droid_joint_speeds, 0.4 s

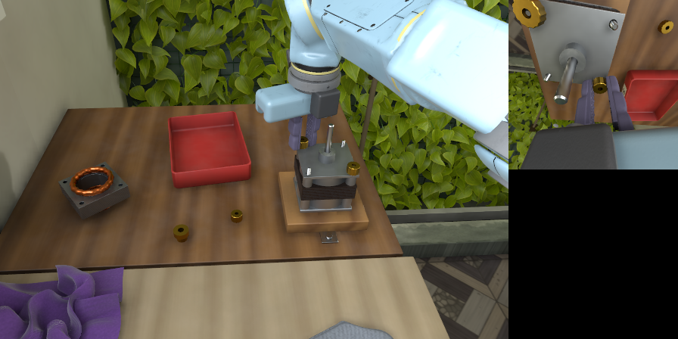R joints -9 56 -82 91 25 100 142, 506 -293 106, 0 0 -100, 94 35 0, 16. Torso joints 365. Camera 618 215 463, -5 -77 -63, -100 6 1

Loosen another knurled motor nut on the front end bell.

[0.15, -0.31, 0.52, -0.06, -0.22, -0.41, -1.28, 1.00, 0.000]
